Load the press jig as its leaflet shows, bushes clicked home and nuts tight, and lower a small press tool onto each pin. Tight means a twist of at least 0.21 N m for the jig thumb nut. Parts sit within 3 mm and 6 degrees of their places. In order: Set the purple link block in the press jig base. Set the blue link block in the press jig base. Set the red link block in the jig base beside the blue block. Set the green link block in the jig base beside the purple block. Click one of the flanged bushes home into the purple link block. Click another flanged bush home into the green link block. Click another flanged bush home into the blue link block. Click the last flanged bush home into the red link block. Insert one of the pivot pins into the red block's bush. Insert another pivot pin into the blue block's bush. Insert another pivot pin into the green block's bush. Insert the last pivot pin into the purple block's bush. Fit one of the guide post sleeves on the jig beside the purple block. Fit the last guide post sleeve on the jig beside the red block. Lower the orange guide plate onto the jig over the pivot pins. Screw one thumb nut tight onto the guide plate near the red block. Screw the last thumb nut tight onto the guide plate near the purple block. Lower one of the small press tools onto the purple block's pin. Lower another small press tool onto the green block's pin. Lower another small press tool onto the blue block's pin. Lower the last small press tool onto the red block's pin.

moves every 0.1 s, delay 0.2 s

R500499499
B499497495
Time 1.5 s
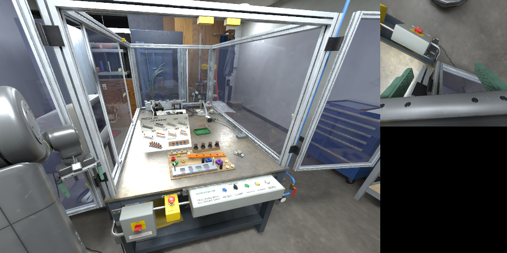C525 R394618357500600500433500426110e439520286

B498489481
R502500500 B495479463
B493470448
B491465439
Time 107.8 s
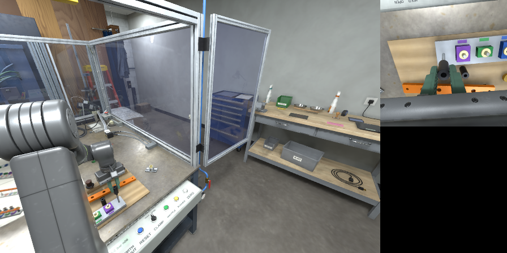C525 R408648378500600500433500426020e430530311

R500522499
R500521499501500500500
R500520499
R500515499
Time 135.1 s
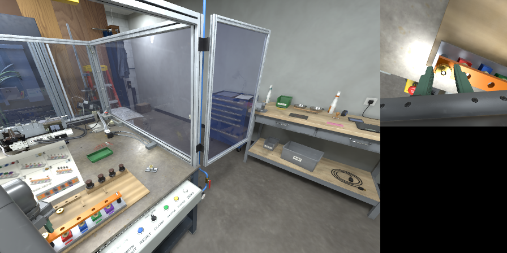C525 R363654328500600500525500597035e413529287

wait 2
R501499499500477500500
R501499499500454500500
R501499500500445500500
R501499500500445500500
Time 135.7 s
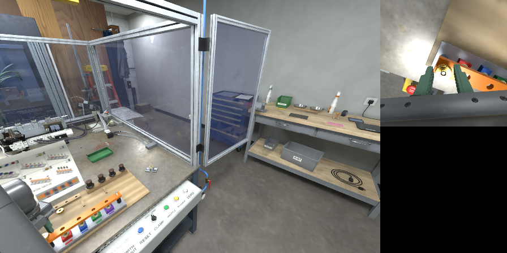C525 R363654328501600500503500600035e413529287

R501499500500445500500
R501499499500444500500
R501500500500444500500
R501500500500444500500
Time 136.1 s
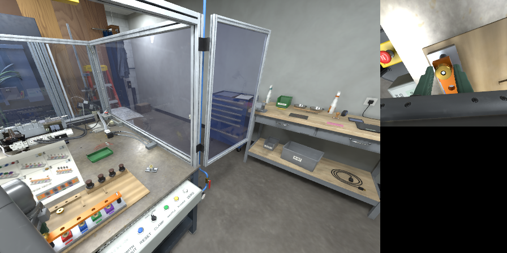C525 R363654328501600500429500571035e413529287

R501499500500445500500
R501499499500445500500
R501499499500444500500
R501499500500444500500
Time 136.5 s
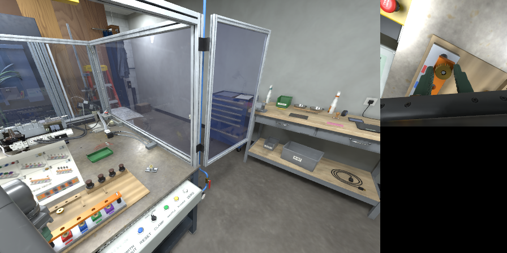C525 R363654328500600501400500496035e413528287

R501499500500445500500
R501499500500445500500
R500499499500444500500
R500499499500444500500
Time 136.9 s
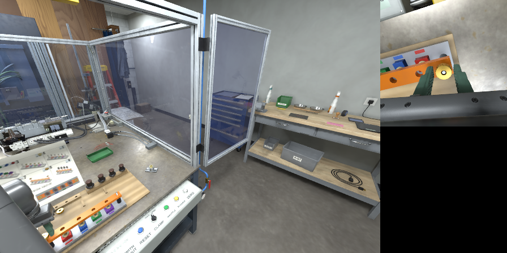C525 R363654328500600501435500424035e413528287

R501499500500444500500
R501500500500445500500
R501500500500445500500
R501499499501444500500
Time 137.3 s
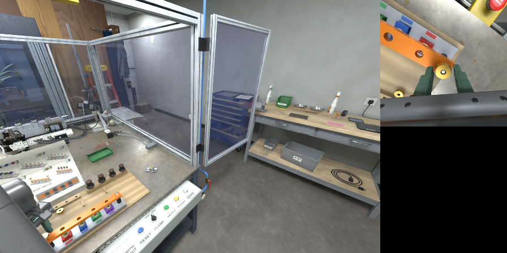C525 R363653328499600500512500401035e413528287

R501499499501444500500
R501499499500445500500
R501499500500445500500
R501499500500444500500
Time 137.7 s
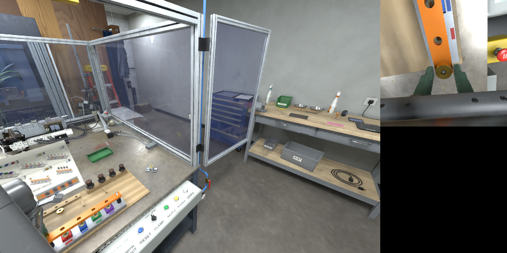C525 R363653328500600500581500441035e413528287

R501499500500444500500
R501499500500444500500
R501499500500445500500
R501500499500448500500
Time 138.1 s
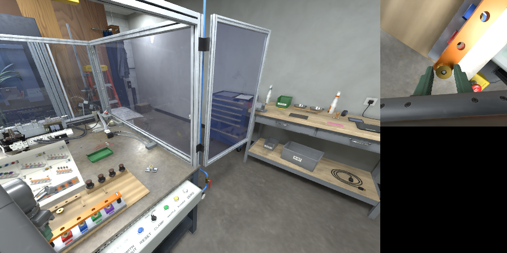C525 R363653328500600500598500519035e413528287

R501500499500467500500
R501499500500488500500
R501499500
R501499500500500500482
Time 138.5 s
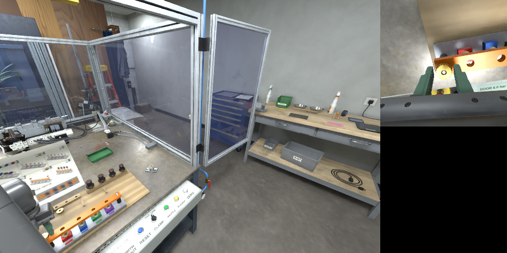C525 R363653328500600500570500571035e413528287

hold
hold
R501500499
hold
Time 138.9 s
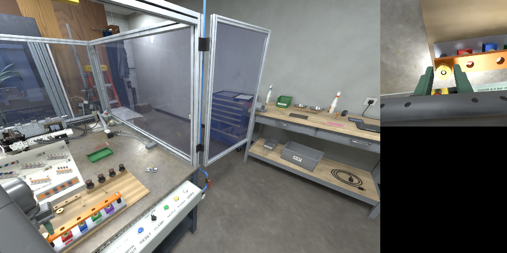C525 R363653328500600500570500571028e413528287

hold
R501500499500504500500
R501500499500523500500
R501500499500544500500
R501500499500554501500
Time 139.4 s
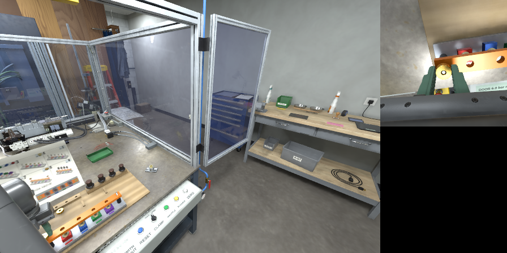C525 R363653328500600500579500561027e413528287

R501500499500555501500
R501500499500555500500
R501500499500556500500
R500500499500556500500
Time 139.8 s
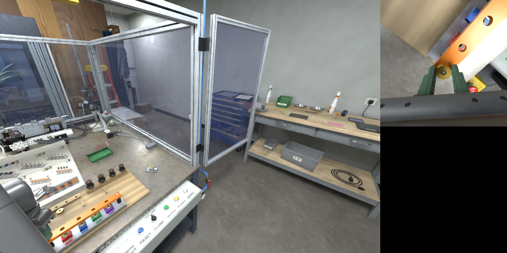C525 R363653328500600500599500486027e413528287

R500500499500556500500
R500500499500555500500
R500500499500555500500
R500500499500555501500
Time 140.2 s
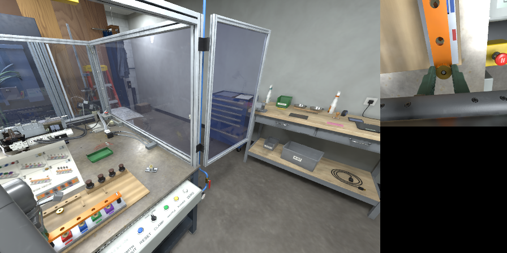C525 R363653328500600500557500418027e413528287

R500500500500556501500
R500500500500556500500
R500500500500556500500
R500500500500555501500
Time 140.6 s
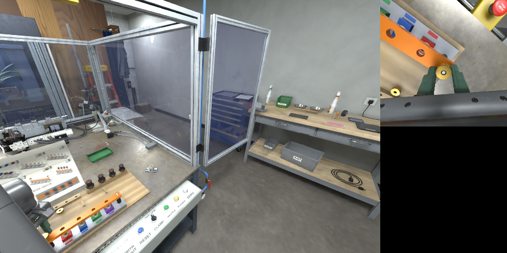C525 R363653328500600500478500402027e413528287

R500500500500555501500
R500500500500555500500
R500500500500556500500
R500500500500556500500
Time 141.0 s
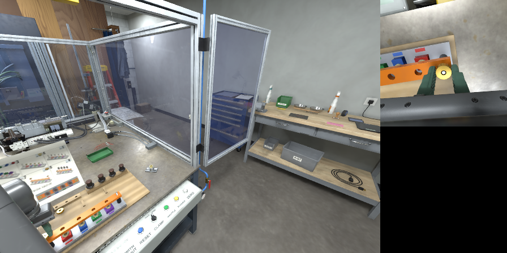C525 R363653328500600500414500449027e413528287

R500500500500556500500
R501500500501555500500
R501500500501555500500
R501500500500556500500
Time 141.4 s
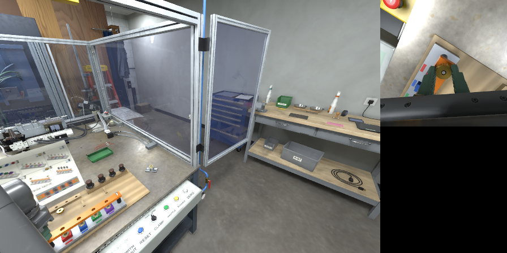C525 R363653328500600501404500528027e413528287

R501500500500556501500
R501500500500555500500
R501500500500555500500
R501500500500556500500
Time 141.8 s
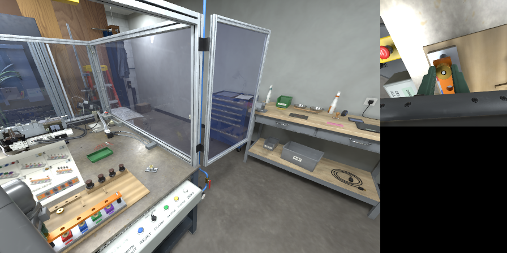C525 R363653328501600500455500589027e413529287

R501500500500552500515
R501500500501534500508
R501500500500514500500
hold
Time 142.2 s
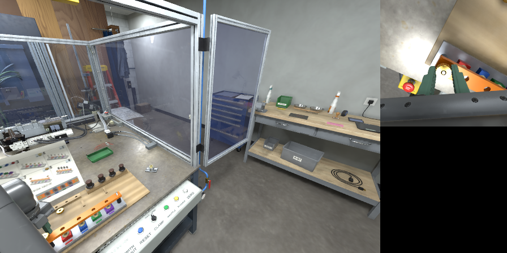C525 R363654328501600500523500597027e413529287

hold
R501499499
hold
hold
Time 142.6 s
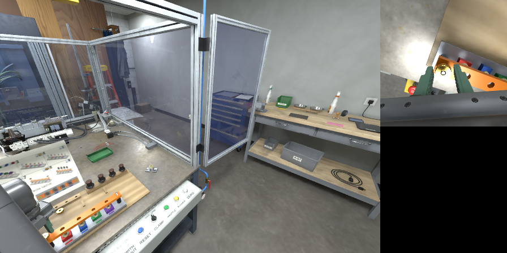C525 R363654328501600500525500597035e413529287

hold
R501499500500477500500
R501499500500454500500
R501499500500445500500
R501500499500445500500
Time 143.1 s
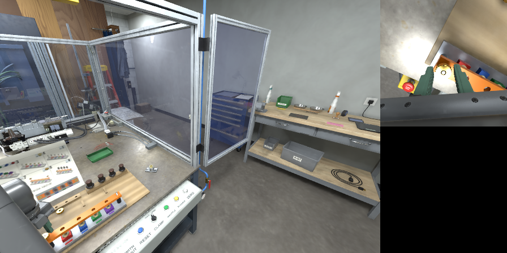C525 R363654328501600500493500600035e413529287

R501500499500444501500
R501499500500444501500
R501499500500445500500
R501499500500445500500
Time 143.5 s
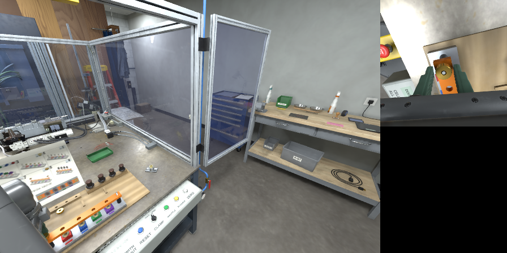C525 R363654328500600500422500563035e413528287

R500499500500444500500
R501499500500444500500
R501500499500445500500
R501500499500445500500
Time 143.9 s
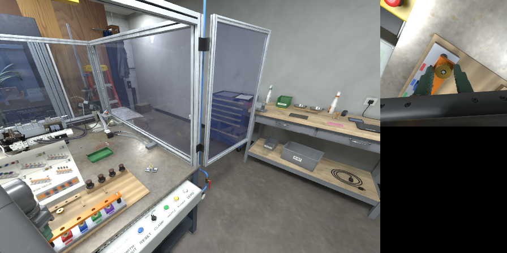C525 R363654328500600500401500485035e413528287

R501499500500444500500
R501499500500444500500
R501499500500444500500
R501500499501445500500
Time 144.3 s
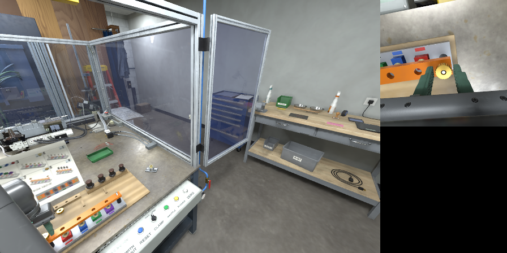C525 R363654328500600500443500418035e413528287

R501500499501445500500
R501499499500444500500
R500499500500444500500
R500499500500445500500
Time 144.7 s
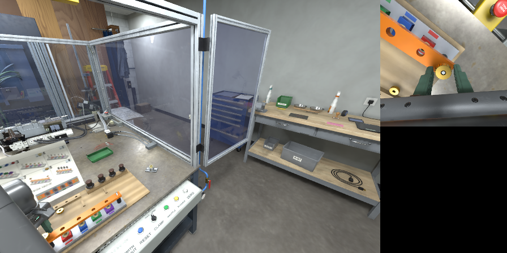C525 R363654328500600500522500402035e413528287

R501499500500445500500
R501499500500444500500
R501500500500444500500
R501500499500444500500
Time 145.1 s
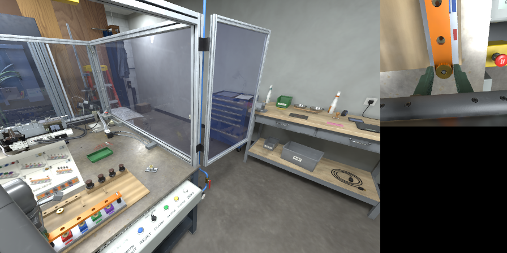C525 R363653328500600500586500450035e413528287

R501499499500445500500
R501499499501445500500
R501499500501444500500
R501500500500448500500
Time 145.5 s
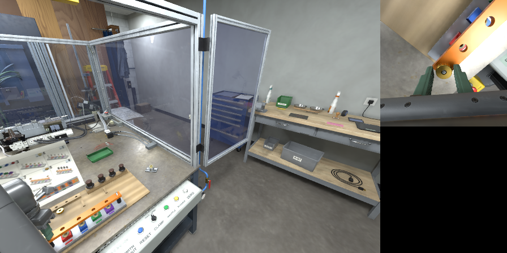C525 R363654328500600500596500529035e413529287

R501500500500467500500
hold
hold
R501499500500500500482
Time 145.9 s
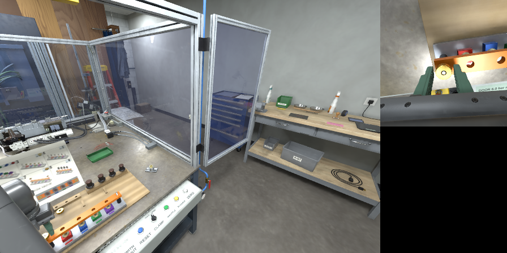C525 R363654328500600500570499571035e413529287

hold
hold
hold
R501499499500504500500
R501499499500523501500
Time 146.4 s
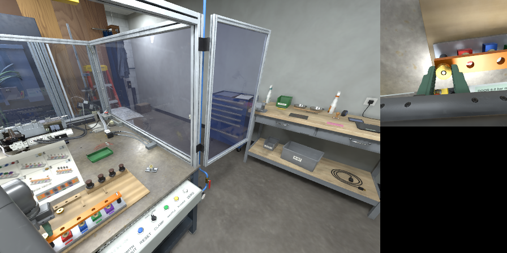C525 R363654328501600500570499571027e413529287

R501499499500543501500
R501499499500554500500
R501499499499555500500
R501499499500555501500
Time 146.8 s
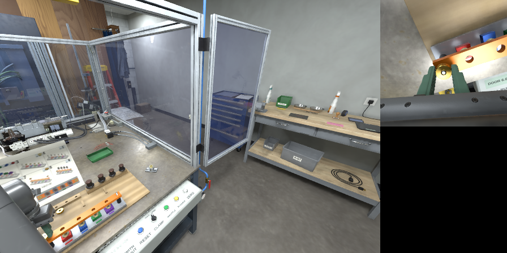C525 R363654328500600500593500536027e413529287

R501499499500556501500
R500499499500556501500
R500499499500555501500
R500499499500555501500
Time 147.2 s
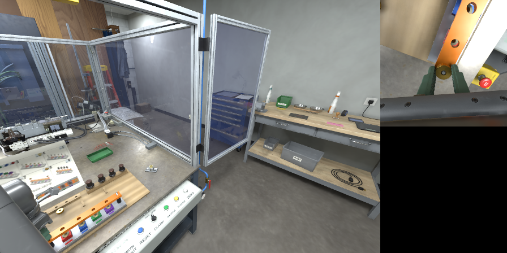C525 R363654328500600500590500456027e413528287

R500499499500556501500
R500499500500556501500
R500499500500556501500
R500499500500555501500
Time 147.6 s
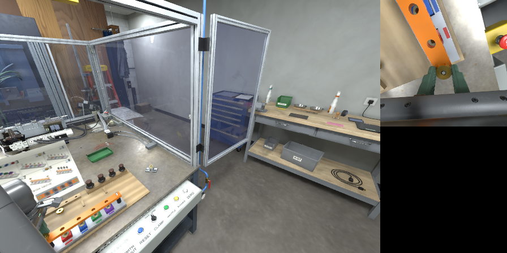C525 R363654328500600500529500404027e413529287

R500499500500555501500
R500499500501556501500
R500499500501556500500
R500499500500555500500
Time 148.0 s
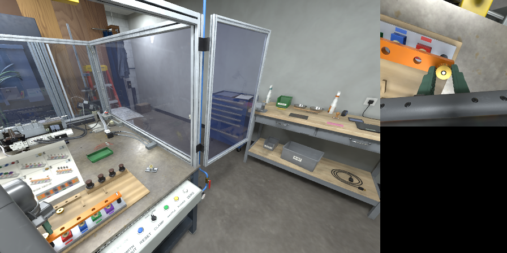C525 R363654328500600500450500413027e413528287

R500499500500555500500
R500499500500555500500
R501499500500555501500
R501499500501556500500
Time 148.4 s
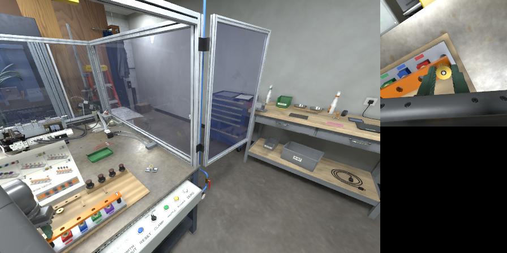C525 R363654328500600500403500477027e413529287

R501499500500556500500
R501499500500555500500
R501499500500555500500
R501499500500556500500
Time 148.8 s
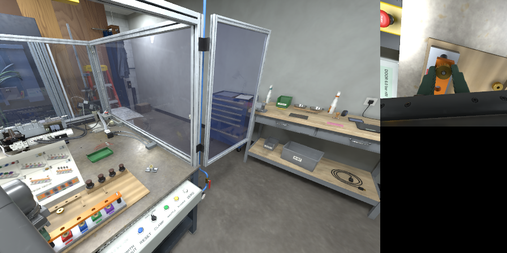C525 R363654328500600500417500556027e413529287

R501499500500556500500
R501499500501556500500
R501499500501552500515
R501499500500533500508
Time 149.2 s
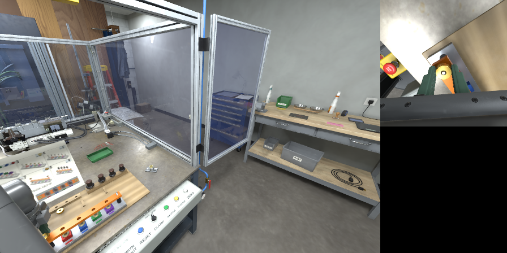C525 R363654328500600500484500599027e413529287

R501499500500513500500
R501499499501503500500
R501500499
hold
